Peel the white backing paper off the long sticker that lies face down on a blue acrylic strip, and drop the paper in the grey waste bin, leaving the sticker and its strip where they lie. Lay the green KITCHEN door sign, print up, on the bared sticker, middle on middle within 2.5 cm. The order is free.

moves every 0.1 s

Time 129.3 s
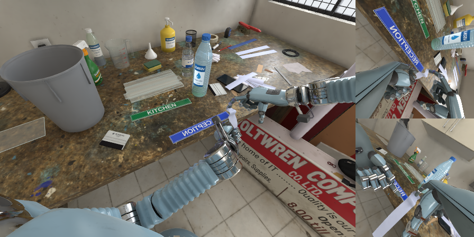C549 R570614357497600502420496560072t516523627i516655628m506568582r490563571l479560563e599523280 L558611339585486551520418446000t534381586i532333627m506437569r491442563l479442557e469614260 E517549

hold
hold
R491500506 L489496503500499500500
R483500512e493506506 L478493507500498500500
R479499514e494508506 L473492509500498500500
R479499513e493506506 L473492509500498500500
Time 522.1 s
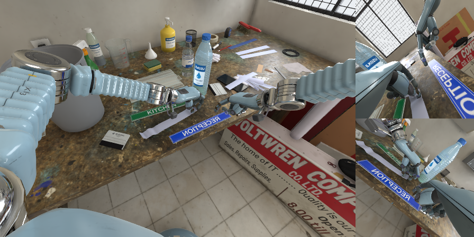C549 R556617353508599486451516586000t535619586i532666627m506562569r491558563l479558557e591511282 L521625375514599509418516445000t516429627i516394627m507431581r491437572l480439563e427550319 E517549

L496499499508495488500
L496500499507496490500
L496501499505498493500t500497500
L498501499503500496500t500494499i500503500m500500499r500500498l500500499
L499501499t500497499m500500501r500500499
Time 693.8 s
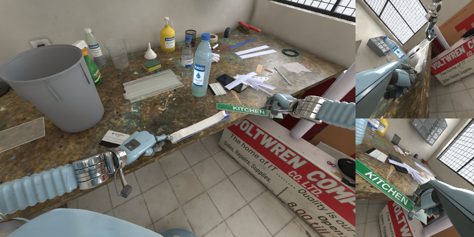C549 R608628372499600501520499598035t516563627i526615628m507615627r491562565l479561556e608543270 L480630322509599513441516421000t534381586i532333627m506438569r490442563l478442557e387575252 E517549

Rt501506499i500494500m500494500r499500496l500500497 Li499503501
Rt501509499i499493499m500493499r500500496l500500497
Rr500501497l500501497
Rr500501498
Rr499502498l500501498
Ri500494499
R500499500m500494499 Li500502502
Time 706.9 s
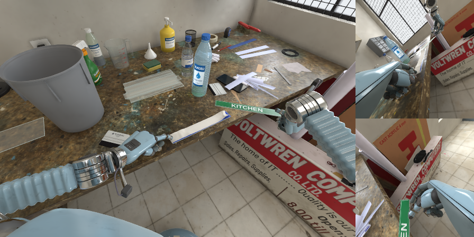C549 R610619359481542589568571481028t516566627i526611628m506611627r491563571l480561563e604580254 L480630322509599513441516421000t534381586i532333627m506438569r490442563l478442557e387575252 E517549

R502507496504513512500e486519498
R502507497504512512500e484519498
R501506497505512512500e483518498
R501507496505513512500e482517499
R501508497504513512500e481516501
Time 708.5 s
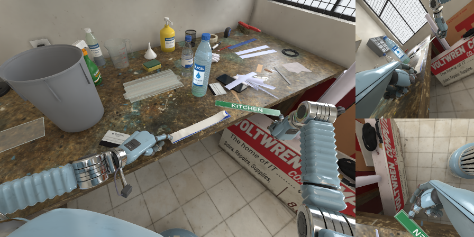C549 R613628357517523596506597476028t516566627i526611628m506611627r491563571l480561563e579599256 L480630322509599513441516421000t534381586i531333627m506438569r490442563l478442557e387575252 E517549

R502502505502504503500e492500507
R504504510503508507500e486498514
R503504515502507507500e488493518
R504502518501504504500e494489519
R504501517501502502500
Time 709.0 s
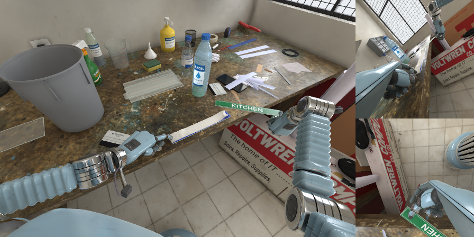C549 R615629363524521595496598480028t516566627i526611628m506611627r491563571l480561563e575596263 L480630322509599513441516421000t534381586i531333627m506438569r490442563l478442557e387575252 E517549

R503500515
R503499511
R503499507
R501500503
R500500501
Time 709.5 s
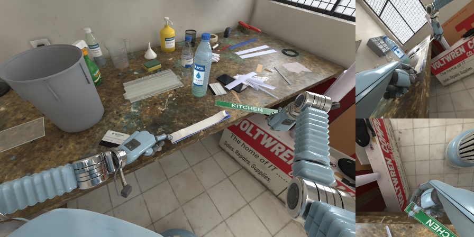C549 R616629369524521595495598480028t516566627i526611628m506611627r491563571l480561563e576591268 L480630322509599513441516421000t534381586i531333627m506438569r490442563l478442557e387575252 E517549

hold
R500500500
Rt500503501i500495500m500495500
Rt500507500
Ri500495500m500495500
Rt500504499i500495500m500495500
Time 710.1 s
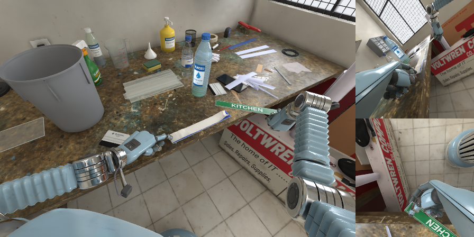C549 R616629369524521595495598480016t516573627i526606628m506605627r491563571l480561563e576591268 L480630322509599513441516421000t534381586i531333627m506438569r490442563l478442557e387575252 E517549

Ri500495500m500495500
Ri500495500m500495500
Rt500500499i500494500m500496500
Rt500505499i500494500m500496500
Ri500494500m500496500
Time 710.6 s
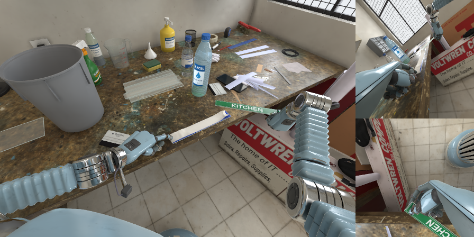C549 R616630369524521595495598480004t517577626i526597628m506598627r491563571l480561563e576591268 L480630322509599513441516421000t534381586i531333627m506438569r490442563l478442557e387575252 E517549

Rm500496500
Rt500499500i500499499m500496500
Rt500497500i499497498m500499499r500500499l500500498
Rt500503499i498494498m500496498r500500496l501500496
Rt501510496i498492497m500495497
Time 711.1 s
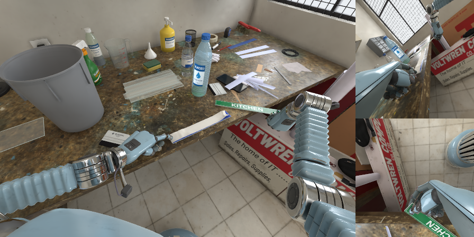C549 R616630369524521595495598480000t516577626i525593626m506594626r491563569l479561560e576591268 L480630322509599513441516421000t534381586i531333627m506438569r490442563l478442557e387575252 E517549

Rm500495498r500500496l501500496
Rt501509494i498494498m500495498r500500496l501500497
Rl501500497
Ri498493499r499500496l500500497
Rt501510496i499492499m499494499r499500496l500500497
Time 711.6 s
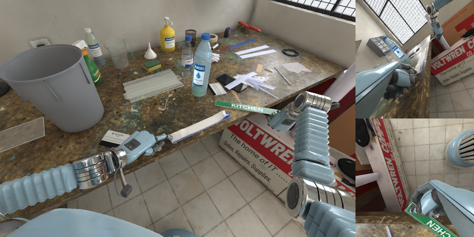C549 R616630369524521595495598480000t516578624i525592626m507593625r491562563l479561555e576591268 L480630322509599513441516421000t534381586i531333627m506438569r490442563l478442557e387575252 E517549

Ri499493499l500500497
Rr500500497l500501497
hold
Rt502512495i498493498m499494498r500501498l500501498
hold
R500498500
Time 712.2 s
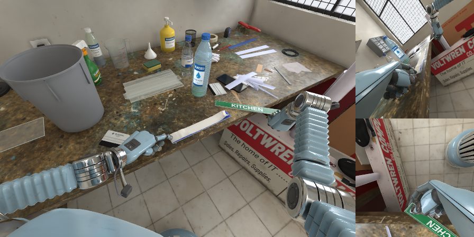C549 R616630369524521595495598480000t516578625i525591627m506592626r491563559l478563552e576591268 L480630322509599513441516421000t534381586i531333627m506438569r490442563l478442557e387575252 E517549

R500496500r499502499
R500494500
R500492500
R500488501
R499485502
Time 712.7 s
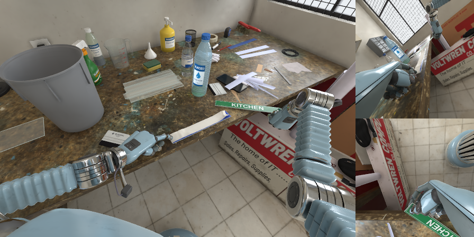C549 R616627369524521595495598480000t516578625i525591627m506592626r490564558l478563551e576591269 L480630322509599513441516421000t534381586i531333627m506438569r490442563l478442557e387575252 E517549

R499483503
R498483504
R498485504
R498487504
R498490503
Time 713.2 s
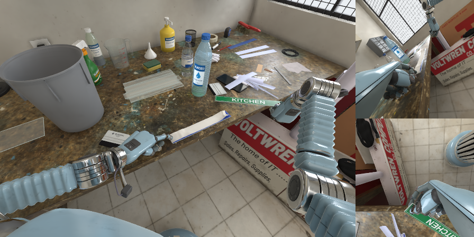C549 R615618371524521595495598480000t516578625i525591627m506593626r490564558l478563551e576588272 L480630322509599513441516421000t534381586i531333627m506438569r490442563l478442557e387575252 E517549

R499493502
hold
hold
hold
R495496499500498500500
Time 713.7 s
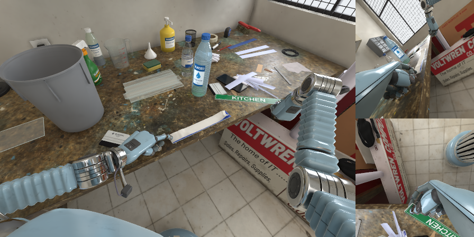C549 R615616372524521595495598480000t516578625i525591627m506593626r490564558l478563551e576587273 L480630322509599513441516421000t534381586i531333627m506438569r490442563l478442557e387575252 E517549

R490492499500496500500
R487492499501495499500
R485493499501493499500
R482494498501492499500
R480494498501491499500
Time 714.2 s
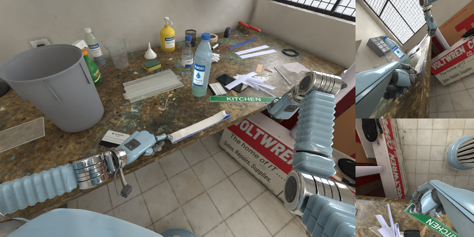C549 R607612371514519597499598480000t516578625i525591627m506593626r490564558l478563551e574590271 L480630322509599513441516421000t534381586i531333627m506438569r490442563l478442557e387575252 E517549

R477496498501490499500
R476497498501489499500
R475497498500489499500
R474497498501488499500
R474499498501488499500
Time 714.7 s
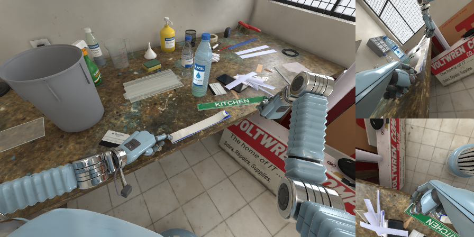C549 R594610370497518598505598482000t516578625i525591627m506593626r490564558l478563551e571593269 L480630322509599513441516421000t534381586i531333627m506438569r490442563l478442557e387575252 E517549

R474499498501488498500
R473499499501488498500t502511495m500492497r500501499l501500499
R474500499501489499500
R475500499501489499500
R477500498501489499500
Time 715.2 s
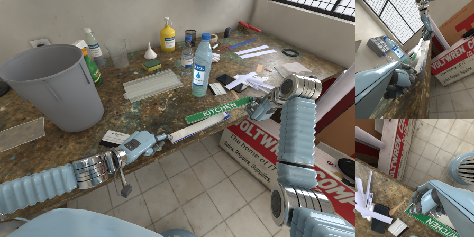C549 R578610369474517595512598486000t516577625i525590627m506593626r490565557l478563551e567596267 L480630322509599513441516421000t534381586i531333627m506438569r490442563l478442557e387575252 E517549

R478501498500490499500
R479501499500491499500
R482500499501492499500
R484500499501492500500
R486500499500493500500
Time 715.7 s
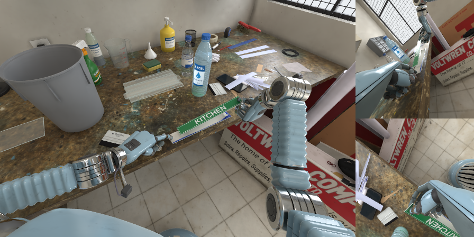C549 R566610368459517590516598490000t516577625i525590627m507593626r490565557l478563551e565597266 L480630322509599513441516421000t534381586i531333627m506438569r490442563l478442557e387575252 E517549

R488500500500495500500
R491500500500496500500
R494500499500497500500
hold
hold
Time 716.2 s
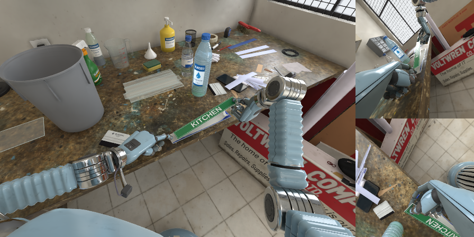C549 R561610368453517587518598491000t516577625i525590627m507593626r490565557l478563551e564597266 L480630322509599513441516421000t534381586i531333627m506438569r490442563l478442557e387575252 E517549

R500500500500500500500
hold
hold
R498502499
R495504499500501500500
R495506500
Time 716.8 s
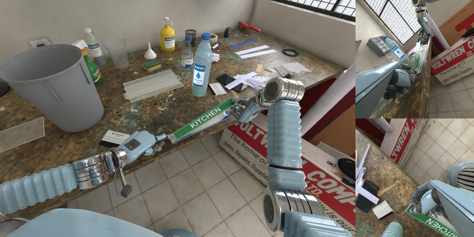C549 R560612368453517587518598491000t516577625i525590627m507593626r490565557l478563551e563598266 L480630322509599513441516421000t534381586i531333627m506438569r490442563l478442557e387575252 E517549

R498507500500500501500
R500507500
R500506500499500501500
R500506500499500501500i499495498m499492496
R500506500t501508497i499496499m499494497 Li501500500
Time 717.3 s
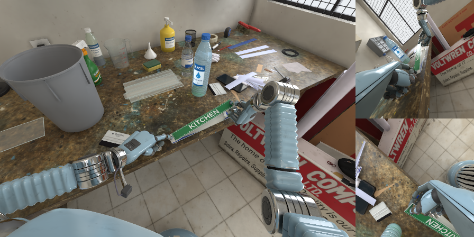C549 R560615368453517587517598490000t516577625i525590627m506593626r490565557l478563551e563599265 L480630322509599513441516421000t534381586i531333627m506438569r490442563l478442557e387575252 E517549

R501503499499500501500t500503499i500499500m500498499
Rt500499500i500501500m501501500
R499497500498500499500t500498502i500503500m501503500
R499495500495501497500t499492501i501505500m500505500
R500493500492501496500t500490499i501513500m500513500r500499506l501499505
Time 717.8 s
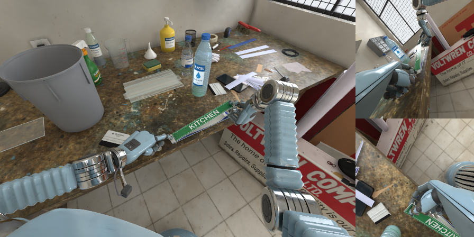C549 R560615368454521586518597486005t515574627i525594627m507596626r490565557l478563551e563597267 L480630322509599513441516421000t534381586i532334627m506438569r490442563l478442557e387575252 E517549

R500493501491501495500t501494499i500513500m500511501r500499505l500499504
R500494502490501494500t501500502r500499509l501498508 Li500499501
R500495503490501494500t501504500r500500505l500500504
R502496503490501494500r500501505l500501504
R503497503490501495500r500500503l501500502 Li500502501
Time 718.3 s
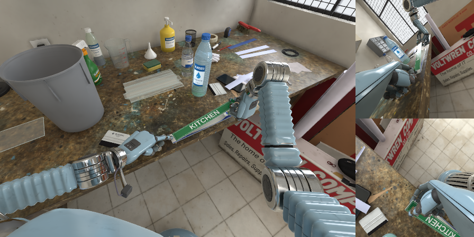C549 R560613369459541581527591468019t516571627i525607627m507607627r491564567l478561559e563588276 L480630322509599513441516421000t534381586i532332628m506438569r490442563l478442557e388575252 E517549

R502499503493501497500r500500503l501500502 Li500503501
R501500502497500498500r500500502
R501500500499500499500r500500502l501500502 Li500501500
Li500499499
Rr500499502
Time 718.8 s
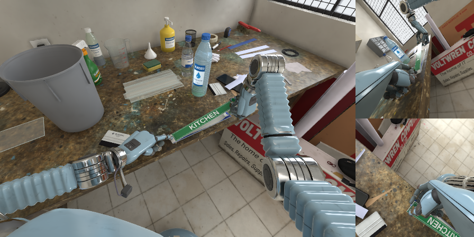C549 R561614370461548579530587462018t517572626i525607627m507607627r491564570l479561562e563584280 L480630322509599513441516421000t534381586i532333627m506438569r490442563l478442557e387575252 E517549

hold
hold
R501500501497501497500t499498502i500504500m500503500 Li499501500
R501500503494501494500t500495501i500506500m500505500
R501500504492501493500t499492501m500505500
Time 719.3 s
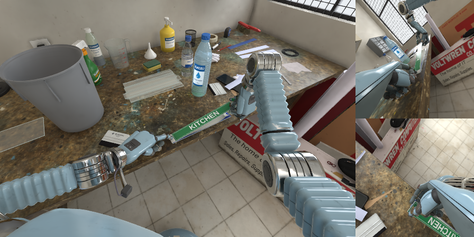C549 R561614370463551577532585459022t516570627i525609627m507609627r491563572l479561563e562582282 L480630322509599513441516421000t534381586i532333627m506438569r490442563l478442557e387575252 E517549

R501501504492501493500t500496500
R501502504492502493500t500496501i500503500m500504500
R500504504493502492500t501501499i500502500m500502500 Li500500501
R499505503494501493500t501499498i500503500m500503500
R498506502496501494500t500498499
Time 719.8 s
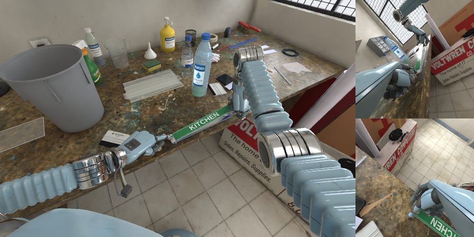C549 R562616372473567570542573446034t516564628i526614627m507615627r491563572l479561563e558571289 L480630322509599513441516421000t534381586i531333627m506438569r490442563l478442557e387575252 E517549

R499506501497501496500i500502500
R501507501498501498500 Li501500500
R501506501499500499500 Li501500499
R501505500
R501503501 Li500501500
